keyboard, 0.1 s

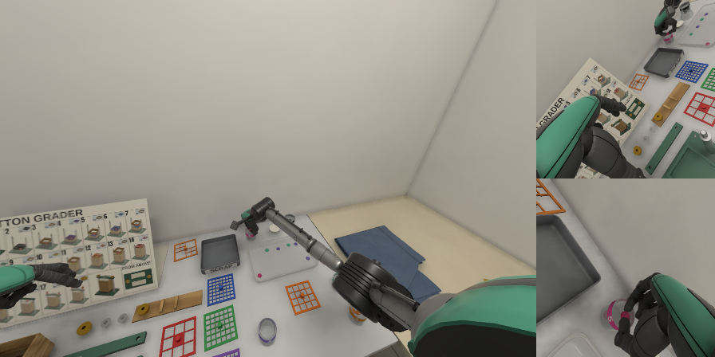R -61 566 557, 11 99 7, -58 0 81, 2, tips 17 34 106, 18 58 108, 7 43 68, -10 41 61, -21 40 55. L -396 366 156, -1 100 1, -11 1 -99, 96, tips 15 12 123, 24 -105 124, 6 -106 125, -10 -40 66, -22 -39 60. Base. Camera 616, 1 48 87, 100 -2 0

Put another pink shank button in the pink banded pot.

R> x2 thumb 1 2 0 index 1 -1 0 middle 0 1 -1
